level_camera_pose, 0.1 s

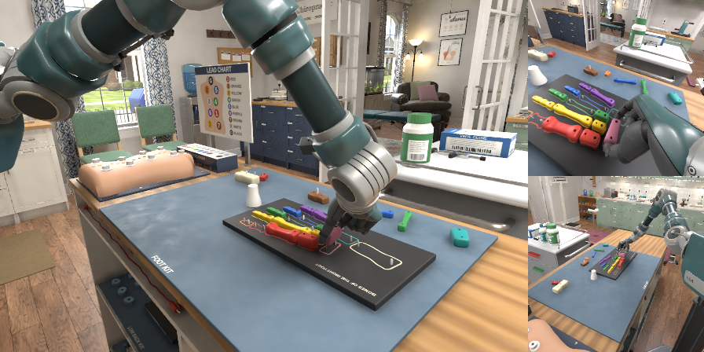R 125 299 577, -34 88 32, 68 -1 74, 29, tips 15 15 124, 15 75 125, 6 44 63, -10 42 56, -22 41 51. Base. Camera 362, -1 30 95, 100 4 0
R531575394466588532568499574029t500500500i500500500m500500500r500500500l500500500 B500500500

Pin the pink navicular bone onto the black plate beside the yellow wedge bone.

R531575394466589532568499574014t502513498i501487498
